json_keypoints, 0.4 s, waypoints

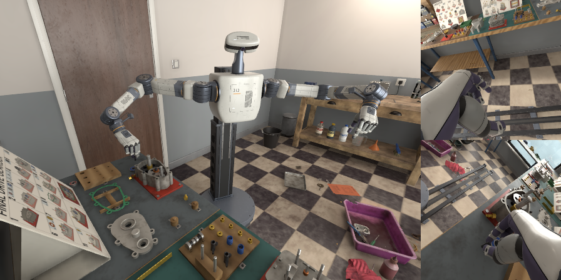R 181 -614 899, 0 0 -100, 76 65 0, 0, tips 15 39 124, 16 57 126, 7 44 69, -10 40 61, -21 40 55. L 533 379 1025, -19 -24 -95, -77 64 -1, 41, tips 15 -8 124, 15 -85 126, 7 -44 74, -10 -40 66, -22 -39 60. Base. Camera 1119 -567 1379, -85 32 -41, 35 94 1
{"right": {"points": [181.2, -614.5, 1018.7, 173.5, -620.8, 898.7, 188.7, -607.7, 898.7], "thumb": [14.9, 38.8, 124.4], "index": [15.9, 57.2, 125.7], "middle": [6.5, 43.5, 69.0], "ring": [-9.5, 39.8, 61.1], "little": [-20.8, 39.5, 55.3]}, "left": {"points": [555.9, 408.3, 1138.9, 509.4, 399.0, 1024.6, 556.3, 359.9, 1025.0], "thumb": [15.3, -8.3, 124.5], "index": [14.8, -85.3, 125.7], "middle": [6.6, -43.6, 74.4], "ring": [-9.9, -39.8, 65.8], "little": [-21.5, -38.8, 59.8]}, "base": [0.0, 0.0, 0.000]}

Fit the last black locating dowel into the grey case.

{"right": {"points": [220.6, -587.6, 1087.2, 211.9, -592.4, 967.2, 229.3, -582.6, 967.2], "thumb": [15.7, 45.9, 122.0], "index": [16.8, 49.4, 122.7], "middle": [6.5, 44.7, 64.3], "ring": [-9.6, 39.8, 59.0], "little": [-20.8, 39.5, 53.3]}, "left": {"points": [556.6, 408.4, 1139.6, 509.2, 399.0, 1025.5, 556.6, 360.3, 1025.4], "thumb": [15.3, -8.6, 124.5], "index": [14.8, -85.1, 125.7], "middle": [6.6, -43.6, 74.5], "ring": [-9.9, -39.8, 65.7], "little": [-21.3, -38.8, 59.9]}, "base": [-0.1, 0.1, 0.000]}
